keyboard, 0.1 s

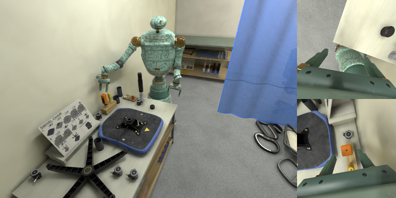R -498 836 1403, -17 90 -39, -92 0 40, 66. L 224 967 1479, -15 99 3, -96 -15 23, 110. Base. Camera 1745, -3 57 82, 100 5 0

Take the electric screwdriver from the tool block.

-
